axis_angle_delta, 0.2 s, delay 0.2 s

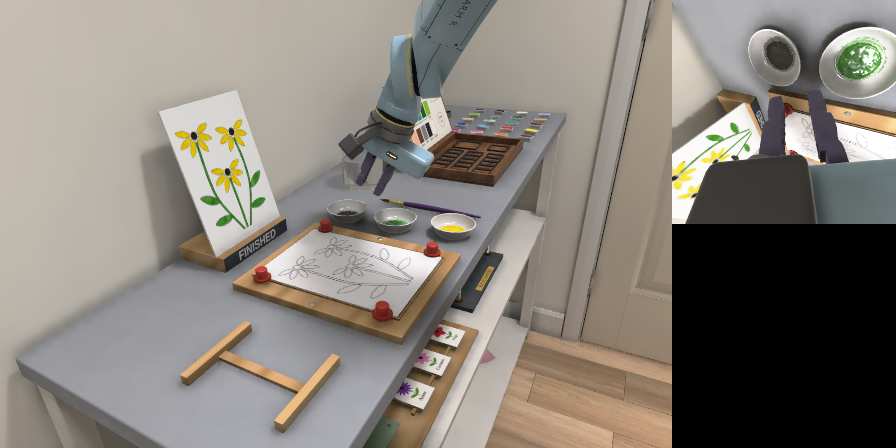R 644 25 81, 43 1 -90, -90 -9 -43, 21. Camera 304 664 355, 48 -76 -44, -86 -51 -5

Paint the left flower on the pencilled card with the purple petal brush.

position: -1.4 -3.3 0.0; rotation: 0.48 -0.19 -0.86 35.9
